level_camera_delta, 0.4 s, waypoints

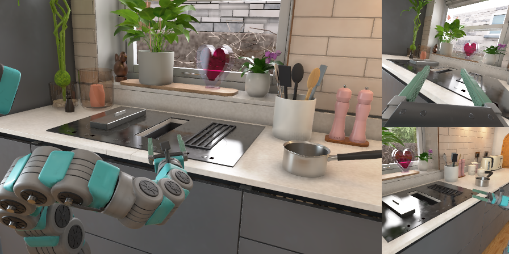R -70 328 958, -17 -23 96, 98 -10 15, 80. Camera 1291, 1 28 96, 100 -3 0

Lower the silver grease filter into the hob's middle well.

R470467583500501493500
